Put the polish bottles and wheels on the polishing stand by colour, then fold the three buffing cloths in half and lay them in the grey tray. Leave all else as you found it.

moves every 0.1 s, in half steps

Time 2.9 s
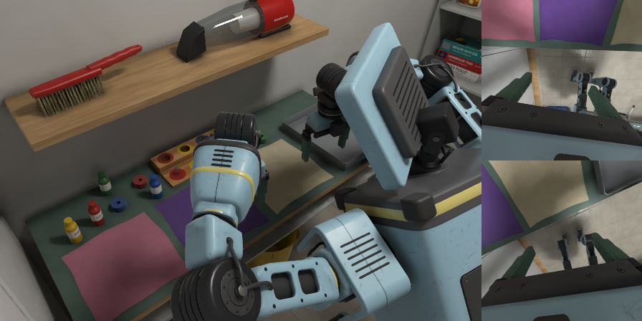C542 R557673450500600499589500546110e626634479 L499667392500600499589500546110e493624316

hold
B505501506
B518504519
B533507536
B544510548
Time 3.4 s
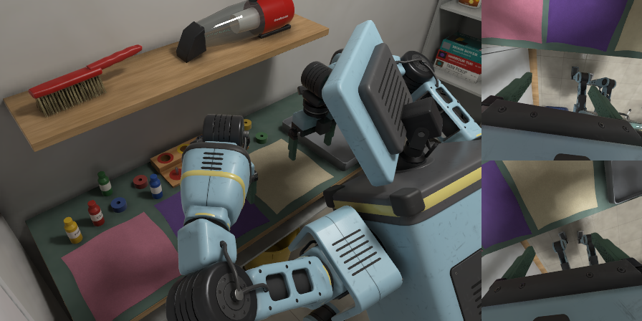C542 R545672452500600500585500552110e615634485 L491666390500600499585500552110e491624315

B546511551
B541510545
B528507532
B512503514
hold
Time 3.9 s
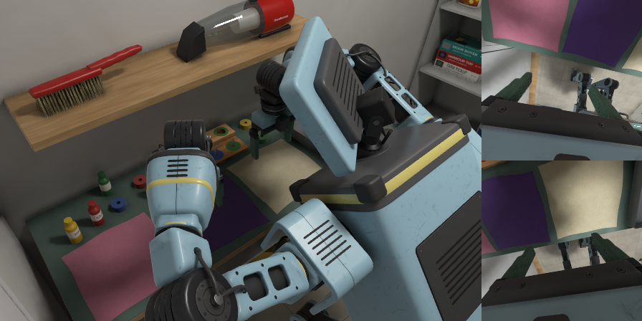C542 R523673455501600499578500562110e585634497 L477667387501600499578500562110e486624311

hold
hold
hold
hold
hold
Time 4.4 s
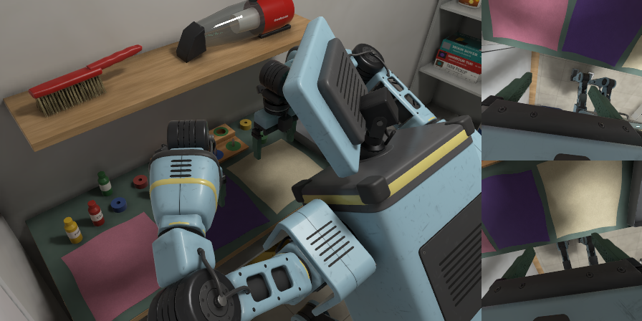C542 R524673455500600500579500562110e586634497 L478667387500600499579500562110e486624311

R501510516503498503497
R500520538505496506491
R500532559509496510500
R503540574514494512494
R502542579515494513500
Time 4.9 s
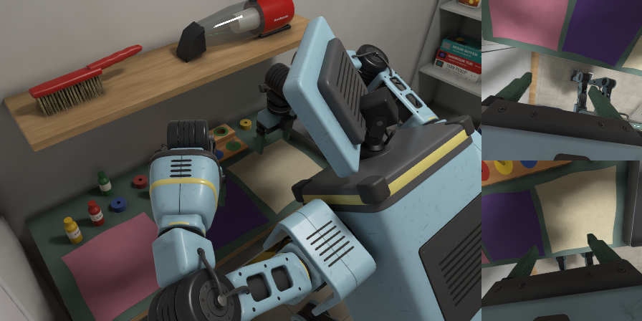C542 R524680469492599508576501565095e592638503 L478667387500600499579500562110e486624311

R501542581515494513494
R501542581514494515500
R501542581514494515494e545520532
R501540581515494513500
R501540581515494513494
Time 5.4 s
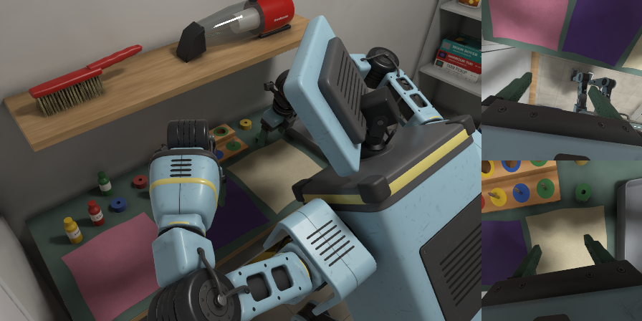C542 R525692491479596521572501570077e604644512 L478667387500600499579500562110e486624311

R500542579515494513500
R500540579514494515494
R502542579514492515500
R501540578515494513497
R500532562512496510500
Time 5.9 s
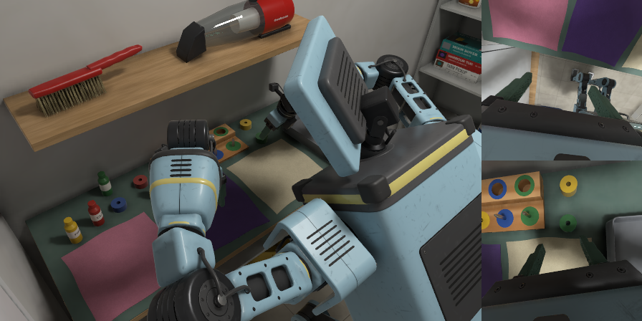C542 R525703512466589531568500574068e616653519 L478667387500600499579500562110e486624311

R500522544508496509500
R501510521
R501504507
hold
hold
R496508504
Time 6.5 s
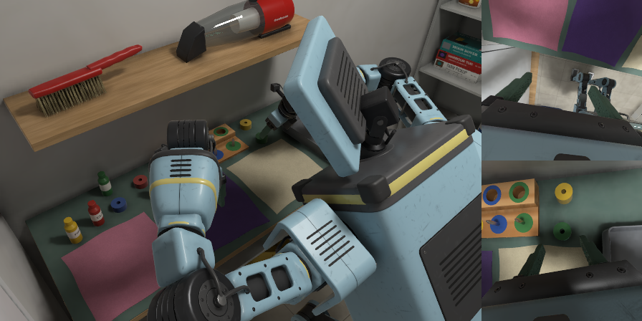C542 R526705517463587533567500575068e620656520 L478667387500600499579500562110e486624311

R491518508500500500497
R485528514
R481536518501500501500
R481540520
R481538520501500501497
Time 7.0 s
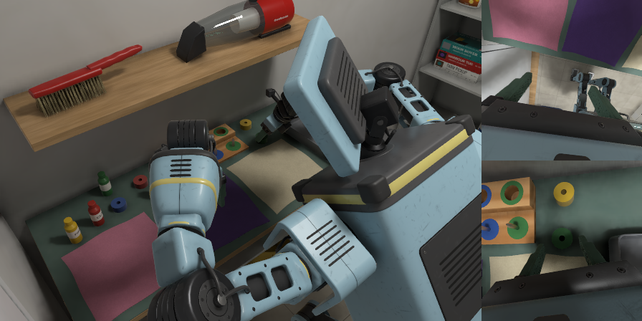C542 R522713521462586534567500575065e617661520 L478667387500600499579500562110e486624311

R485532516
R488522511
R494512505
R499504501
hold
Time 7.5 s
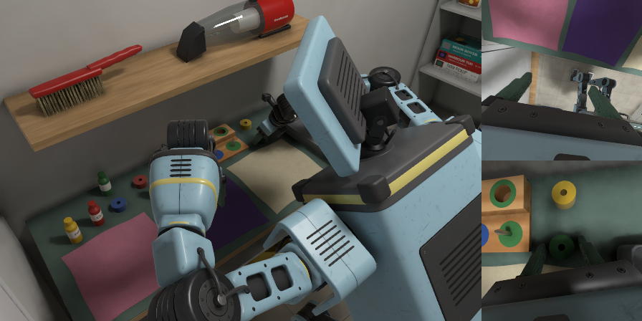C542 R519719524462586534567500575062e615664520 L478667387500600499579500562110e486624311

R500500500500500500496
hold
R500498500500500500496
hold
R500500500500500500496
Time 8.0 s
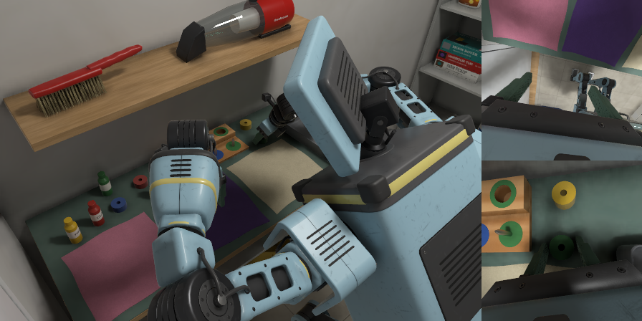C542 R519719524462586534567500575054e615664520 L478667387500600499579500562110e486624311

hold
R500500500500500500496
hold
R500500500500500500496
hold
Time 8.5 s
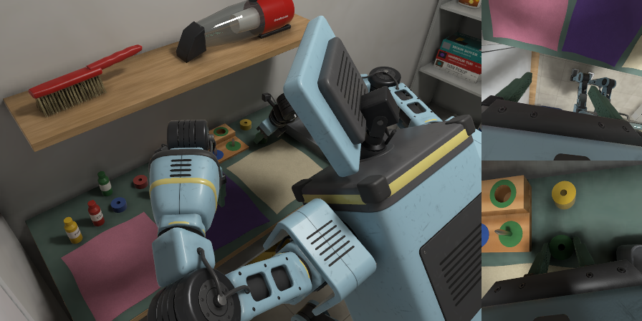C542 R519719524462586534567500575044e615664520 L478667387500600499579500562110e486624311

R500500500500500500496
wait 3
R499486499
R497468497
R492452494e493466495
R485446492e485464492
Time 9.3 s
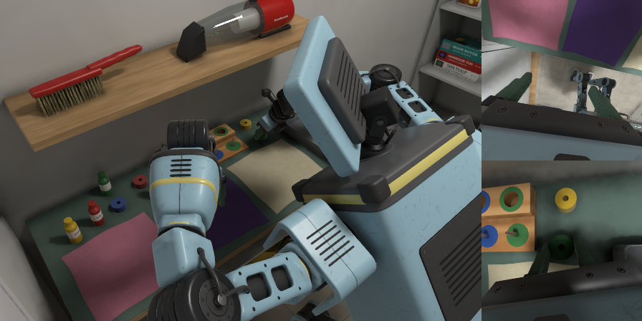C542 R518713523462586534567500575043e614660519 L478667387500600499579500562110e486624311

R471456486501496499500
R457472480501494499500
R444490475500494500500
R436498475500494500500
R435502473500494500500
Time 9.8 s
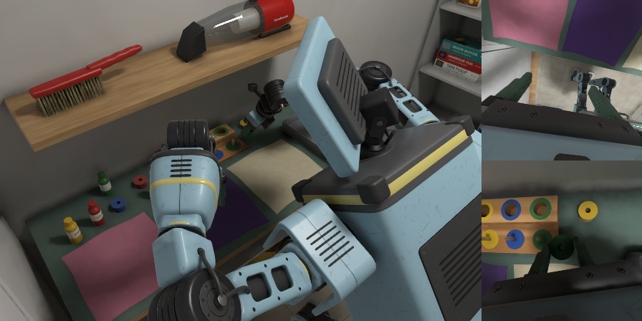C542 R506706518461586532563499578043e602657515 L478667387500600499579500562110e486624311

R437502473500494500500
R448502479501494501500
R462500486
R482498492499498501500
R494500497
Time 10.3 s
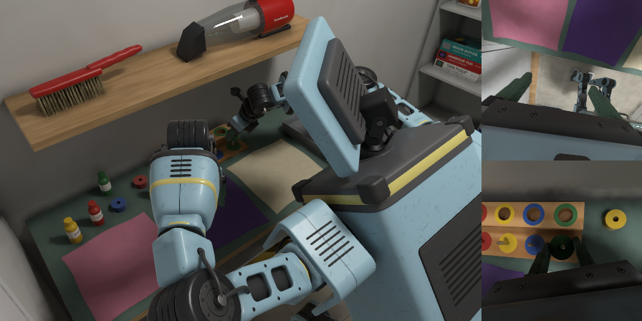C542 R494706513460586531560499580043e591658509 L478667387500600499579500562110e486624311

hold
R500500500
hold
R500502500
R500506500
R500512500
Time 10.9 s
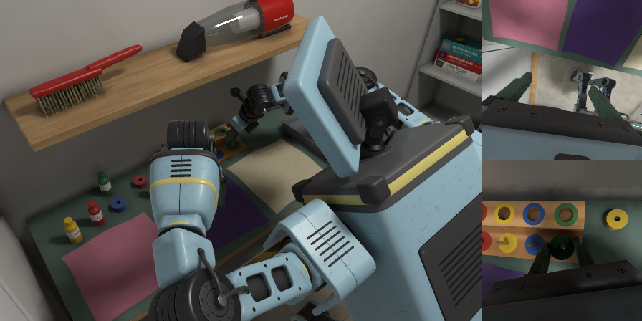C542 R494707513459586530560500580043e591658509 L478667387500600499579500562110e486624311

R500518500
R500520500
R500522500
R500524500
R500526500
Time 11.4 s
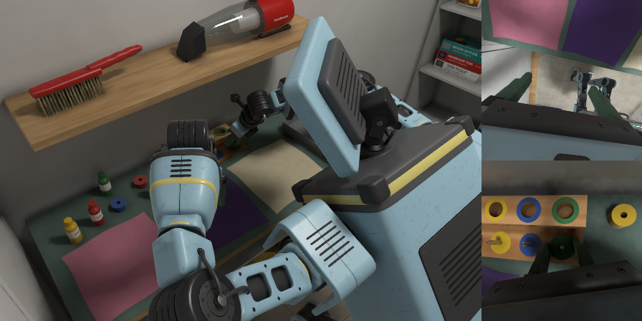C542 R493713513460586530560500580043e591661510 L478667387500600499579500562110e486624311

R500522500
R500516500
hold
hold
hold
hold
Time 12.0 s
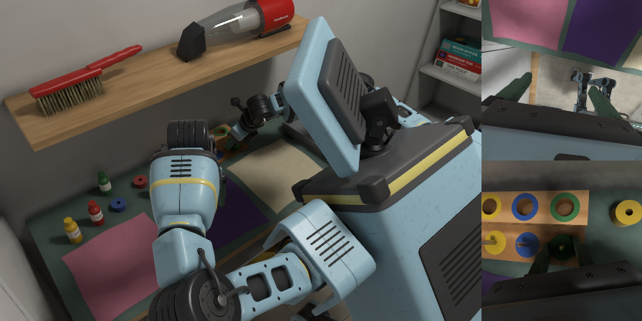C542 R493716513460586530560500580043e591663510 L478667387500600499579500562110e486624311

R500500500500500500519
hold
hold
hold
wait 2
R501486501
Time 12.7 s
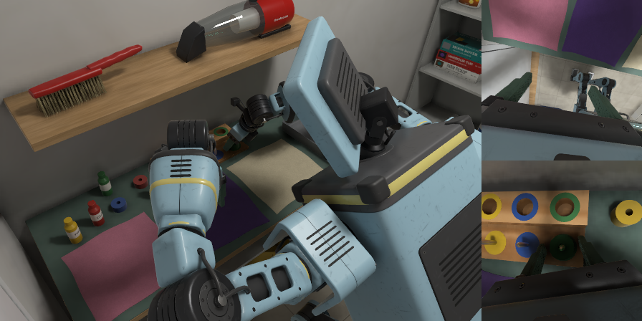C542 R493716513460586530560500580062e591663510 L478667387500600499579500562110e486624311

R501470501
R501454501
R504448507
R514462527500502500500
R529486549500504500503
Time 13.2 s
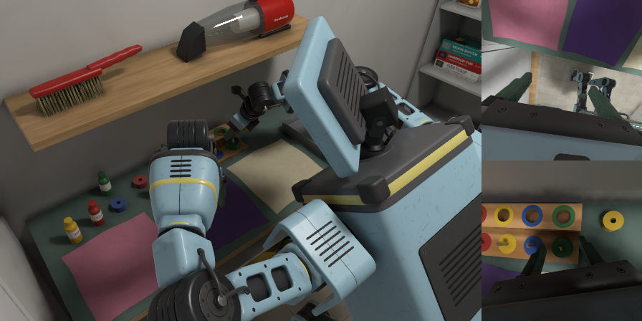C542 R495705515460586530560500580062e593658510 L478667387500600499579500562110e486624311

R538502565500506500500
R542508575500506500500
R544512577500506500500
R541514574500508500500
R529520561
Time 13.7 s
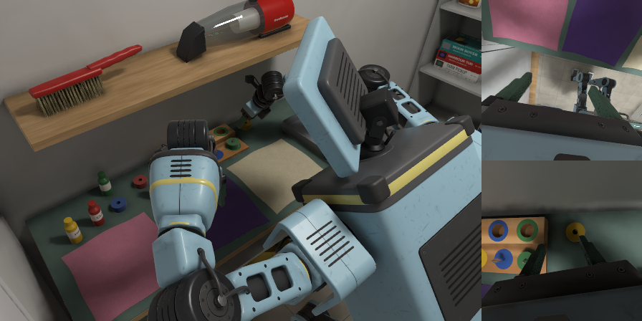C542 R506707535462586533565500576065e604660516 L478667387500600499579500562110e486624311

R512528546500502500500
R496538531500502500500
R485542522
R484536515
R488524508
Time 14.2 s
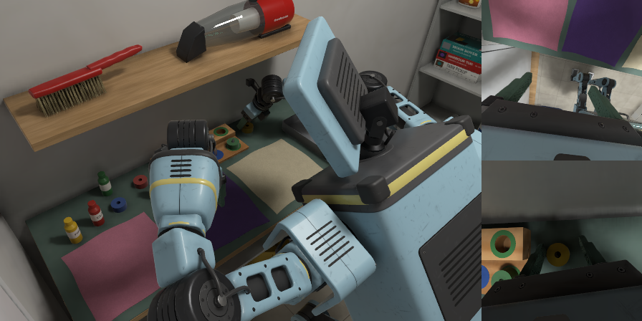C542 R506717543462586533566500575065e603666516 L478667387500600499579500562110e486624311

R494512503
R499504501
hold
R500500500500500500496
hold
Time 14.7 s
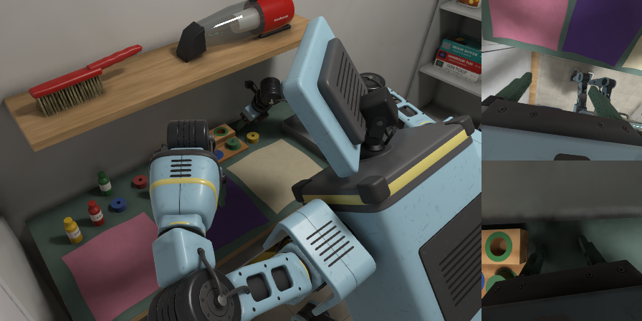C542 R505719544462586533566500575061e602667516 L478667387500600499579500562110e486624311

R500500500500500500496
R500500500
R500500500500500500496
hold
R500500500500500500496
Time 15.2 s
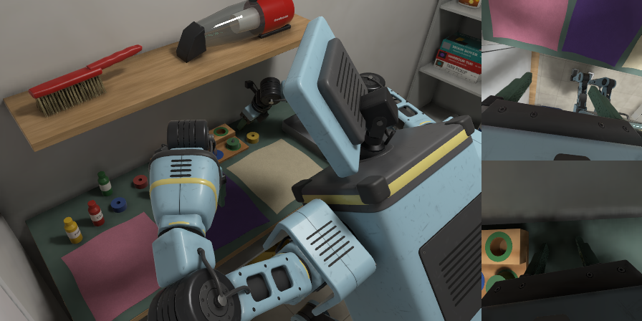C542 R505719544462586533566500575053e602667516 L478667387500600499579500562110e486624311

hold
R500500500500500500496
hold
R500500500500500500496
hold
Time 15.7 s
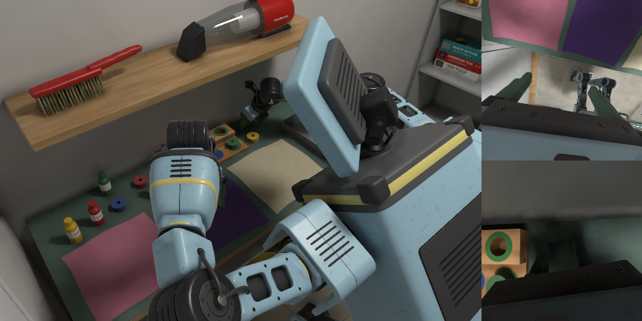C542 R505719544462586533566500575041e602667516 L478667387500600499579500562110e486624311

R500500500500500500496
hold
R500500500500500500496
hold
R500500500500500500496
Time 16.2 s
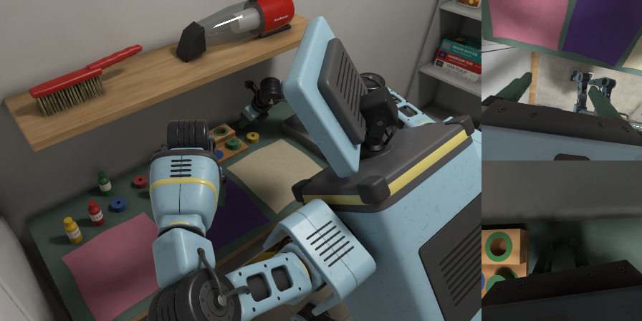C542 R505719544462586533566500575033e602667516 L478667387500600499579500562110e486624311

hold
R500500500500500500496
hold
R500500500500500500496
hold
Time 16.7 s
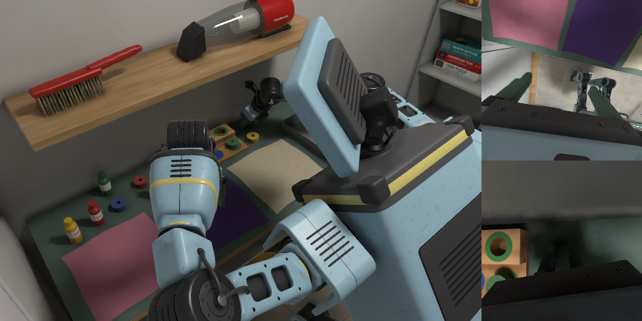C542 R505719544462586533566500575021e602667516 L478667387500600499579500562110e486624311

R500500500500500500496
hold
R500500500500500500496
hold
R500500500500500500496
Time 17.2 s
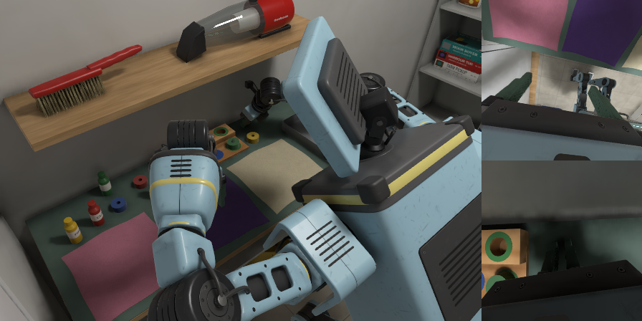C542 R505719544462586533566500575013e602667516 L478667387500600499579500562110e486624311

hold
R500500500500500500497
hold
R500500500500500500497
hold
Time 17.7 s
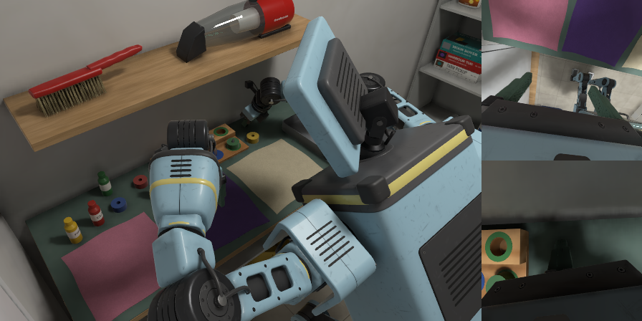C542 R505719544462586533566500575000e602667516 L478667387500600499579500562110e486624311

hold
R502488496500500500509
R506474492500500500524
R512458486e514468503
R515454481500500500521e515468505
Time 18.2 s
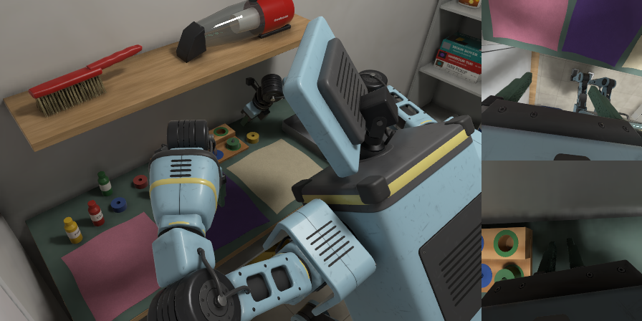C542 R506713542462586533566500575024e604663516 L478667387500600499579500562110e486624311

R517464471500502500500
R519482461500506500508
R519494455500508500500
R519508447499510499509
R519510444500510500500
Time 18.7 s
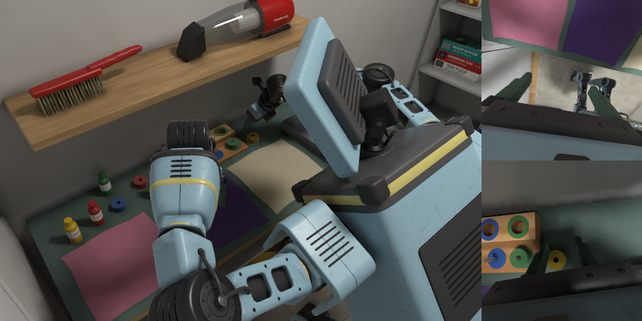C542 R511709531464586535570500571053e608659517 L478667387500600499579500562110e486625311

R519510447500510500504
R516508458499508499500
R510506469499506499500
R505504485
hold
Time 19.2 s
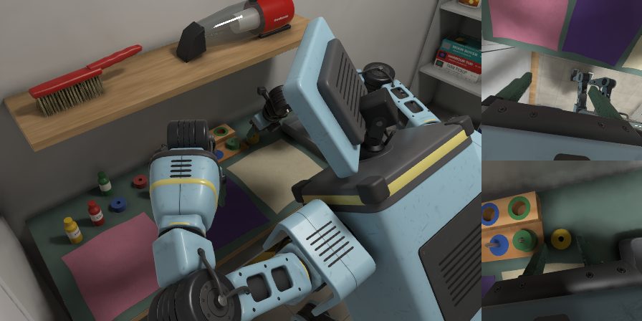C542 R515711521466586538575500567057e608659517 L478667387500600499579500562110e486625311

R500500500500500500500
R500500500
hold
R499506501
R496512504
R493518507
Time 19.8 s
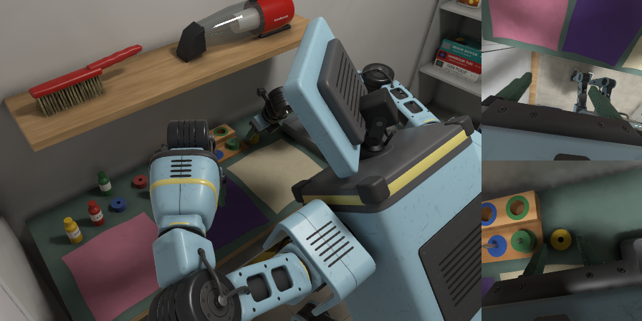C542 R514712522467586538575500567057e607660517 L478667387500600499579500562110e486625311

R491520508
R490524509
R490524509
R493518510
R495512507500502500500
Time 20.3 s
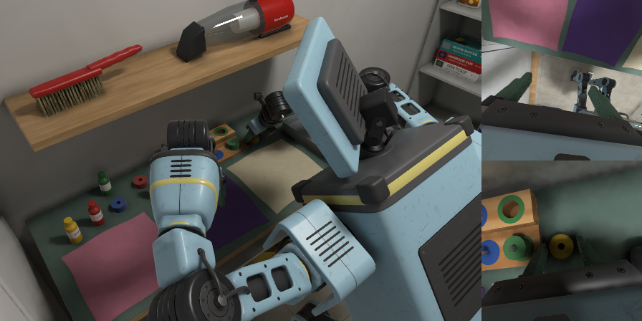C542 R512718524467586538575500566057e605663517 L478667387500600499579500562110e486625311

hold
hold
R500500500
hold
R500500500500500500496
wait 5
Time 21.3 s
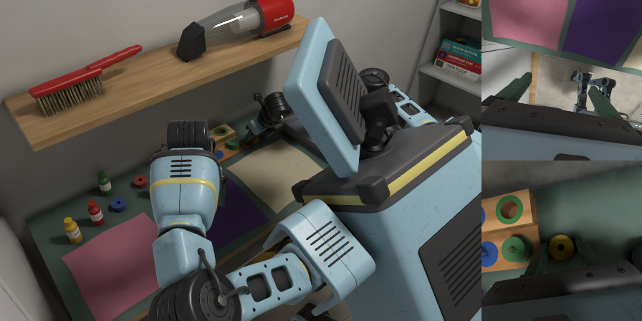C542 R512718524467586538575500566053e605663517 L478667387500600499579500562110e486625311

R500500500500500500496
hold
R500500500500500500496
hold
R500500500500500500496
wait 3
R500500500500500500496
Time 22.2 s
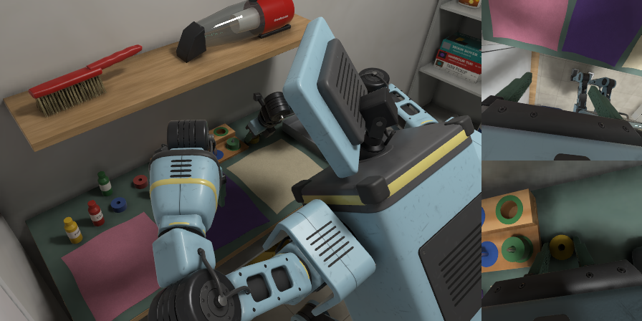C542 R512718524467586538575500566043e605663517 L478667387500600499579500562110e486625311

Re500512500
Re501526501
R500498500e501530501
R500488500e501524501
R499470501e500504500
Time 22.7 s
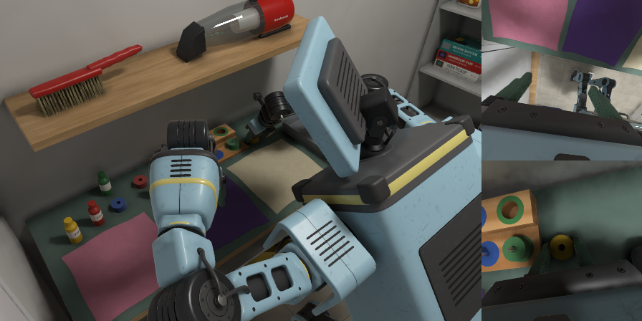C542 R512717524467586538575500566043e605669517 L478667387501600499579500562110e486624311

R500450500
R499438499
R484444488500494500500
R466460475500486500500
R445480458501478499500
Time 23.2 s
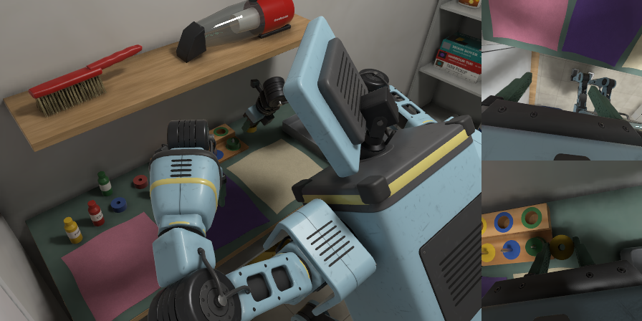C542 R508704522465586536572500570043e602663515 L478667387500600499579500562110e486624311

R430494448500472500500
R422500442500470500500
R422502442500470500500
R422502442500470500500
R422502442501470501500
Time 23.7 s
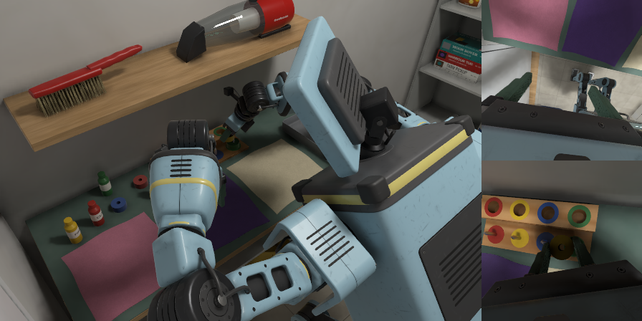C542 R487704507457587525550499587043e586663506 L478667387500600499579500562110e486624311

R422502439501470501500
R423502440500470500500
R431504446500476500500
R441508454500484500500
R456508467500492503500
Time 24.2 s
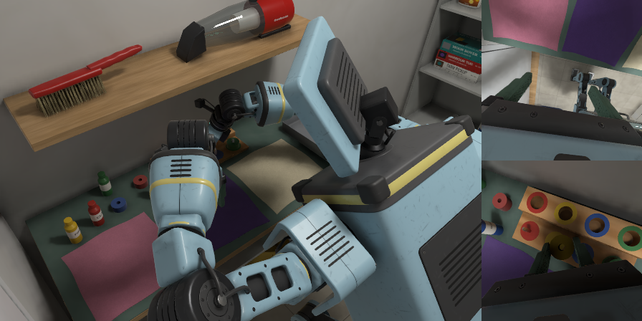C542 R468705492453587514528499596043e570665491 L478667387500600499579500562110e486624311

R471506480
R488504492
R497502497500500500500
hold
hold
R500502500
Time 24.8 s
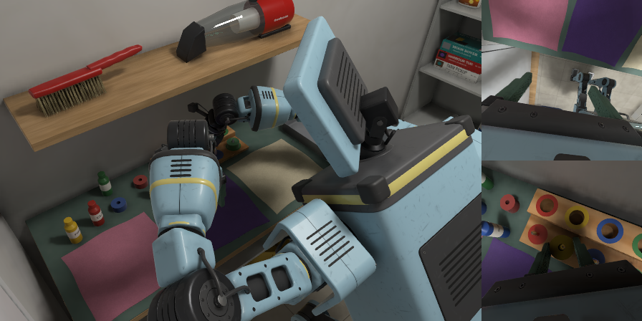C542 R464706489452587514527500596043e567665487 L478667387500600499579500562110e486624311

R499504499
R499510499e499514499
R500514500
R500516500
R499514501
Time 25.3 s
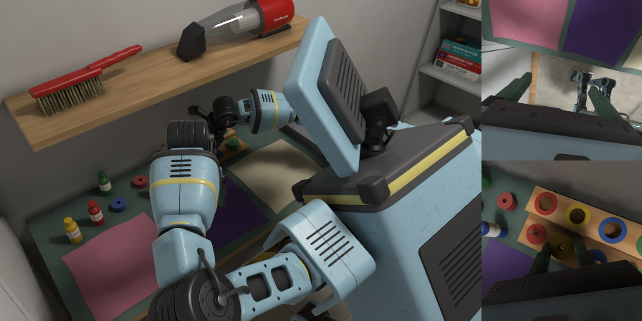C542 R464709489452587514527500596043e566668486 L478667387500600499579500562110e486624311

R500518500
R500522500
R500522500
R500520500
R500516500
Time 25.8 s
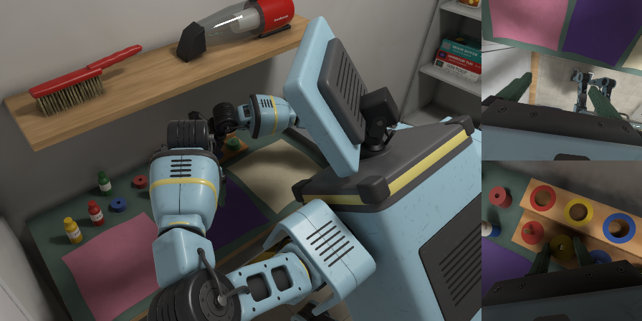C542 R464714489452587514527500596043e567671487 L478667387500600499579500562110e486624311

R500514500
hold
hold
hold
R500500500500500500514
